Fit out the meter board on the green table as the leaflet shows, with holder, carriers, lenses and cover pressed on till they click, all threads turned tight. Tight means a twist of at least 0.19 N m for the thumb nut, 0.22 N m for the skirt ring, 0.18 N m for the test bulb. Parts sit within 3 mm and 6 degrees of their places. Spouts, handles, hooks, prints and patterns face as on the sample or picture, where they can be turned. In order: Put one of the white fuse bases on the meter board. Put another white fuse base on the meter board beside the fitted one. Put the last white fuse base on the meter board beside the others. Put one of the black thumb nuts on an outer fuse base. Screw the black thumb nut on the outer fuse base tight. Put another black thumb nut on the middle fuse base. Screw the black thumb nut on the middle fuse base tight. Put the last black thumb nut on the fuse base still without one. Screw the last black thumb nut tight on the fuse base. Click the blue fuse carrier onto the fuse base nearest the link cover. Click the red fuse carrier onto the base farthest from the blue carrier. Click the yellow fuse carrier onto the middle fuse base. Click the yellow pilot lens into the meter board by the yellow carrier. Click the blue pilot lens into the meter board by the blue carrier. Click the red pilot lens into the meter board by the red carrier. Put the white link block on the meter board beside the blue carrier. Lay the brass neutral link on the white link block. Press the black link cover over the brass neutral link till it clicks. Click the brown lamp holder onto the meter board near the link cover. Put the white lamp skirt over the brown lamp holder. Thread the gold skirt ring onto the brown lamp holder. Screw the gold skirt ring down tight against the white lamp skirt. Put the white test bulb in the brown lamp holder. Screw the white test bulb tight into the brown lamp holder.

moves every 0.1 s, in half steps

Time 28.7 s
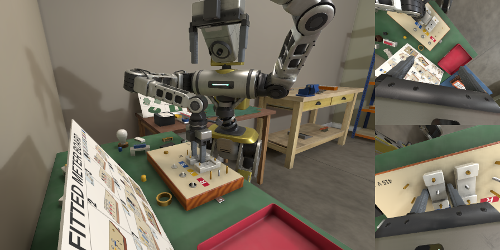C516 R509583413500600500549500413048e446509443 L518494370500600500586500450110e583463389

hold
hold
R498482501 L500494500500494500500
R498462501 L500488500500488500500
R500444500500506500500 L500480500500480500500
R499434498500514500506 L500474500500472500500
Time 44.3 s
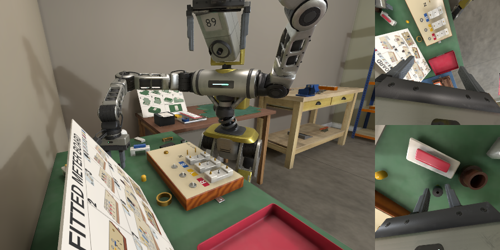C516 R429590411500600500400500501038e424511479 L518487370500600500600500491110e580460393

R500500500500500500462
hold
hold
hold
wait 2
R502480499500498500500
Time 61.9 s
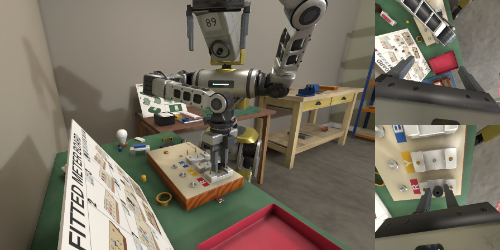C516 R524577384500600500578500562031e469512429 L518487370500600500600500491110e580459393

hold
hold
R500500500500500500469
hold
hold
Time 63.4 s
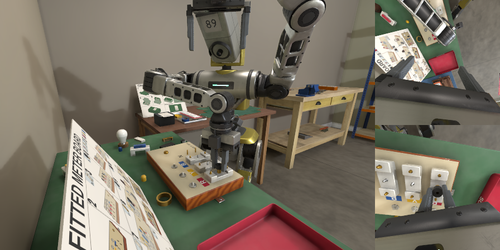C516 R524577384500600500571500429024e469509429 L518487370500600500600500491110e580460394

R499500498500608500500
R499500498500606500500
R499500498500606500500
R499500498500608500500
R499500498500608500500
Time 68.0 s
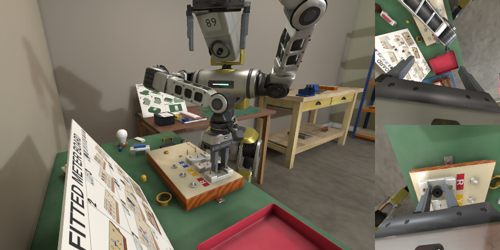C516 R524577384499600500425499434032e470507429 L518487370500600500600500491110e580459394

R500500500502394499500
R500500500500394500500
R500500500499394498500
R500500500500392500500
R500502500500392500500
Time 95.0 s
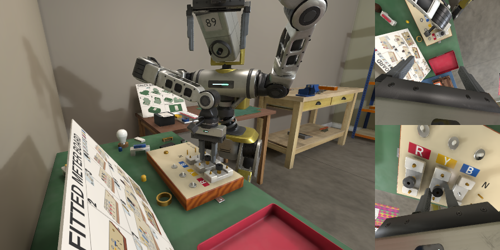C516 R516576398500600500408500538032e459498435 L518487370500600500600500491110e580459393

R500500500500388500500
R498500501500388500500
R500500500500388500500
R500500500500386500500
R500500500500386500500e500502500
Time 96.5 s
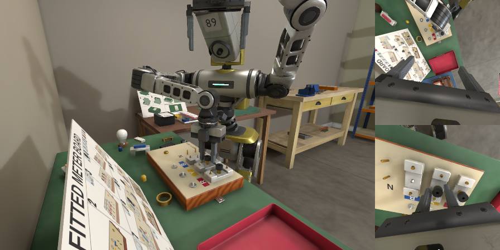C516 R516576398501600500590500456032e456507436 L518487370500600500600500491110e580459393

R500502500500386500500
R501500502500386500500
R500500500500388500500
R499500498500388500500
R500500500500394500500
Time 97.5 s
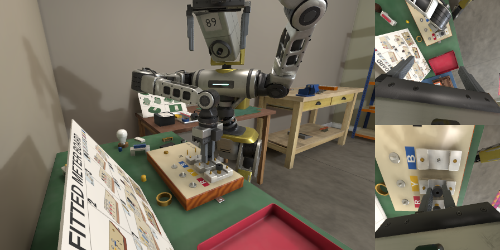C516 R516576398500600500571500570024e456509436 L518487370500600500600500491110e580459393

hold
hold
R500500500500508500500
R500500500500544500500
R500500500500582500500
R500500500500602500500e504488499
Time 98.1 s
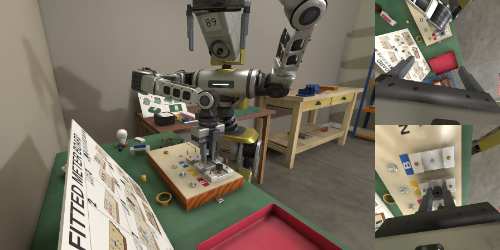C516 R516576398500600500589500545023e456508436 L518487370500600500600500491110e580459393

R500500500500606500500
R500500500500608500500
R500500500500608500500
R500500500500606500500
R500500500500606500500
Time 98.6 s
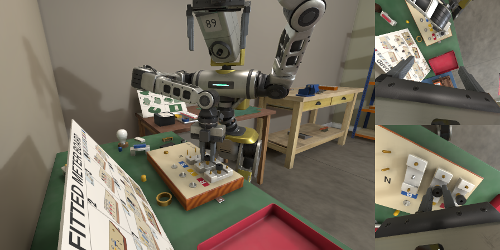C516 R516576398500600500588500452023e457506436 L518487370500600500600500491110e580460394

R500500500500608500500
R500500500500608500500
R500500500500606500500
R500500500500606500500
R500500500500606500500e506484498
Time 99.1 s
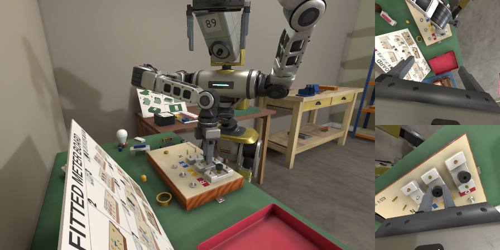C516 R516576398500600500510500400023e457505436 L518487370500600500600500491110e580460394

R500500500500608500500
R500500500500608500500
R500500500500608500500
R500500500500606500500
R500500500500606500500
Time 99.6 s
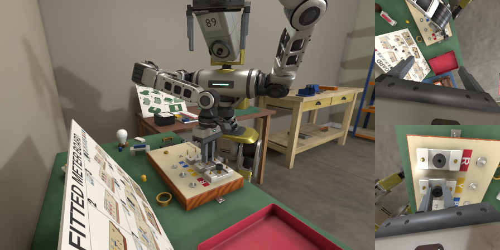C516 R516576398500600500423499436023e458502435 L518487370500600500600500491110e580459393

R500500500500606500500
R500500500500608500500
R500500500500608500500
R500500500500608500500e507484500
R500500500500606500500
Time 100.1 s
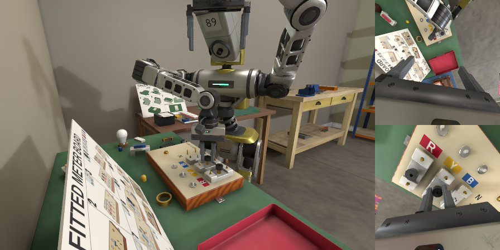C516 R516577398499600500404500528023e459499435 L518487370500600500600500491110e580459393

R500500500500606500500
R500500500500606500500
R500500500500608500500
R500500500500608500500
R500500500500606500500
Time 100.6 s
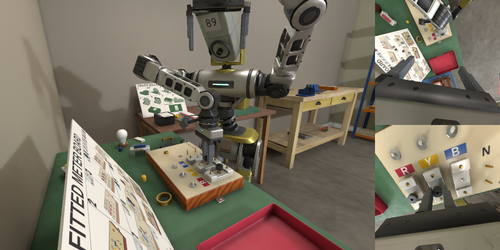C516 R516577398500600500469500595023e461496435 L518487370500600500600500491110e580459393

R500500500500606500500
R500500500500600500500e513478501
R500500500500564500500
R500500500500524500500
R500500500500504500500
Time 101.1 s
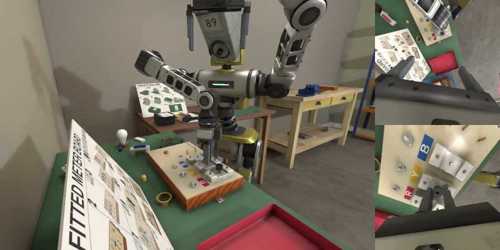C516 R516577398500600500535500594023e462492436 L518487370500600500600500491110e580459393

hold
R500500500500500500510
R500500500500500500508
hold
hold
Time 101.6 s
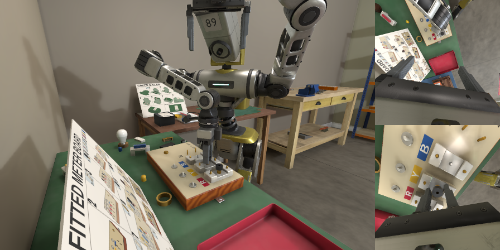C516 R516577398500600500535500594031e463492436 L518487370500600500600500491110e580459393

R500500500500492500500
R500500500500456500500
R500500500500418500500
R500500500500398500500
R500500500500394500500
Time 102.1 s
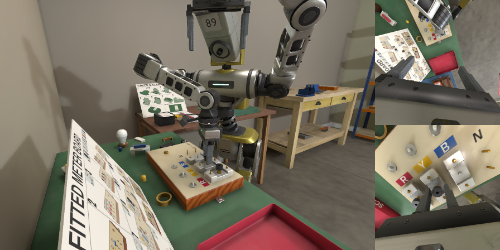C516 R516576398500600500477500597031e461495435 L518487370500600500600500491110e580459393

R500500500500394500500
R500500500500394500500
R500500500500392500500
R500502500500392500500
R500500500500394500500
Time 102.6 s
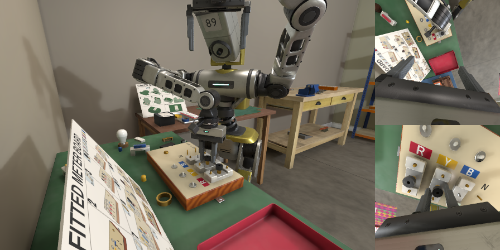C516 R516577398499600500406499535031e459499435 L518487370500600500600500491110e580459393

R500500500500394500500
R500500500500392500500
R500500500500392500500e496506501
R500500500500394500500
R500500500500394500500
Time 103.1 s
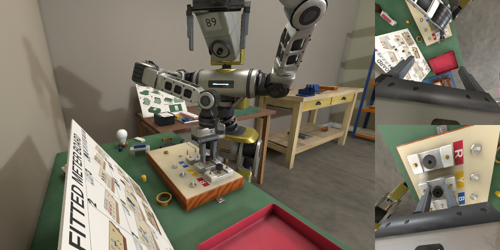C516 R516577398499600500418499443031e458502435 L518487370500600500600500491110e580459393

R500500500500394500500
R500500500500394500500
R500500500500394500500
R500500500500392500500
R500500500500392500500
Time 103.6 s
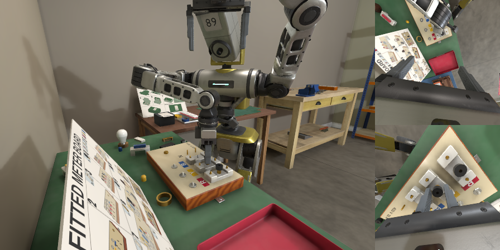C516 R516577398500600499502499400031e457505435 L518487370500600500600500491110e580459393

R500500500500394500500e500502500
R500500500500394500500
R500500500500392500500
R500500500500392500500
R500500500500394500500
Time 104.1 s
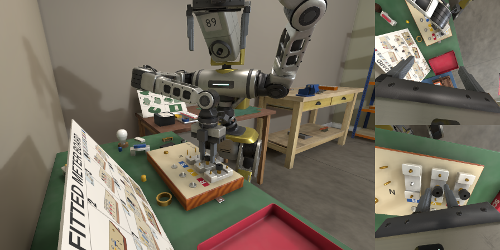C516 R516577398500600499584499445031e456506436 L518487370500600500600500491110e580459393

R500500500500394500500
R500500500500394500500
R500500500501394502500
R500500500501394502500
R500500500500392500500e502500499
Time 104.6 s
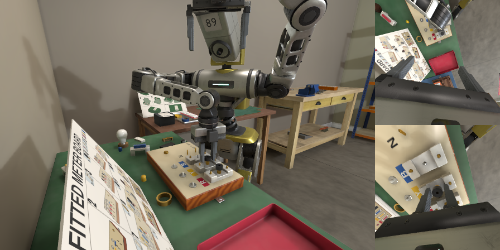C516 R516577398500600500593500538031e456508436 L518487370500600500600500491110e580459393

R500500500500400500500
R500500500500436500500
hold
R500500500500496500500
R500500500500500500468
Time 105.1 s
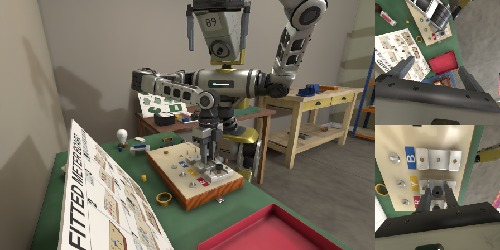C516 R516577398500600501571500570031e456509435 L518487370500600500600500491110e580459393

hold
hold
hold
R500500500500508500500
R500500500500544500500
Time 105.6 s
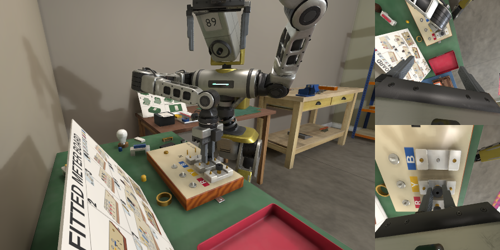C516 R516577398500600501575500566023e456509435 L518487370500600500600500491110e580459393

R500500500500582500500
R500500500500602500500
R500500500500606500500
R500500500500606500500e504488499
R500500500500608500500
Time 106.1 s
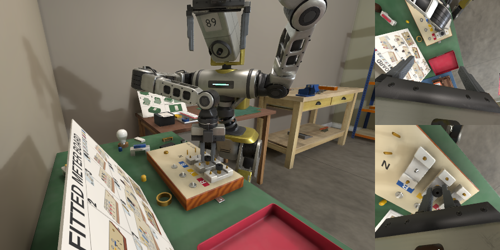C516 R516577398500600500598500480023e456507436 L518487370500600500600500491110e580459393

R500500500500608500500
R500500500500606500500
R500500500500606500500
R500500500500608500500
R500500500500608500500
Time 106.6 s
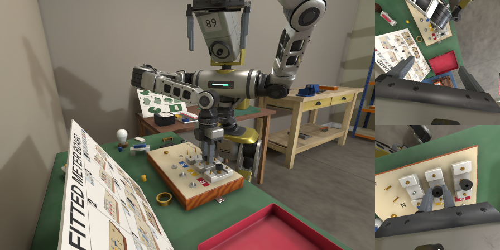C516 R516577398500600500538500407023e457506436 L518487370500600500600500491110e580460394

R500500500500606500500
R500500500500606500500
R500500500500608500500
R500500500500608500500e506486498
R500500500500606500500
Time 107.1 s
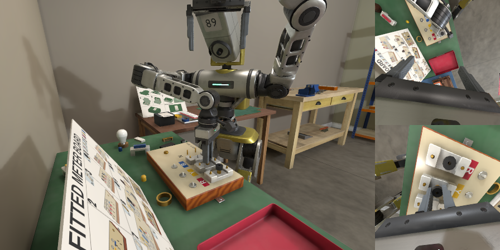C516 R516577398500600499445499417023e457504436 L518487370500600500600500491110e580459394

R500500500500606500500
R500500500500608500500
R500500500500608500500
R500500500500606500500
R500500500500606500500
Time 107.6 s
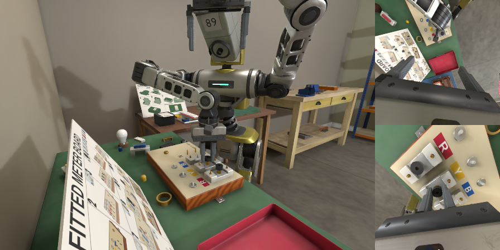C516 R516577398499600500400499499023e458501435 L518487370500600500600500491110e580459393

R500500500500608500500e507484500
R500500500500608500500
R500500500500606500500
R500500500500606500500
R500500500500608500500
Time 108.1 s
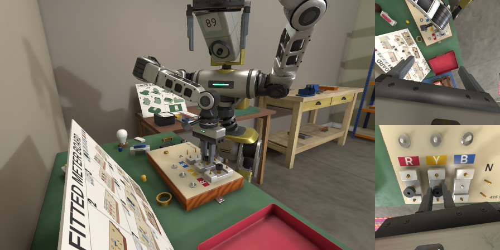C516 R516577398499600500443500582023e460498435 L518487370500600500600500491110e580459393

R500500500500608500500
R500500500500606500500
R500500500500606500500e510480500
R501500502500600500500
R501500502500564500500
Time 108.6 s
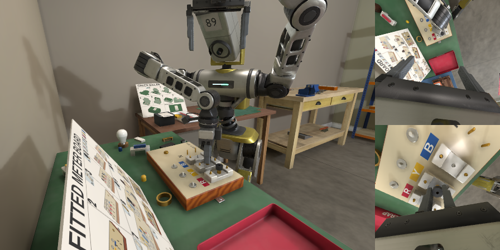C516 R516577398500600500531500595023e462493435 L518487370500600500600500491110e580459393

R500500500500524500500
hold
hold
R500500500500500500510
R501500502500500500508
hold
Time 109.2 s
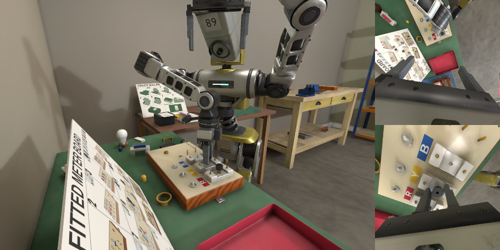C516 R516577398500600501535500594031e462493435 L518487370500600500600500491110e580459393

R500500500
R499500498500476500500
R500500500500434500500
R500500500500404500500
R500500500500394500500
